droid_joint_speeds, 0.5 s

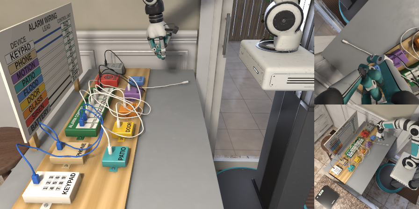R joints 17 22 112 -3 54 -11, 487 -146 1013, -15 0 -99, 99 -8 -15, 23, tips 0 32 88, 14 -4 146, -6 -10 126, -9 11 147, 18 4 103. Torso joints 734. Base. Camera 459 944 1377, 4 -87 -49, -100 -4 -1

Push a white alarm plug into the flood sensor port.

[-0.09, 0.65, -0.15, -0.76, 0.21, 0.74, 0.83, 0.000, 0.000, 0.000, 0.000, 0.000, 0.000, 0.000, 0.000, 0.000, 0.000, 0.000, 0.000, 0.000, 0.000, 0.000, 0.000, 0.000, 0.000, 0.000]
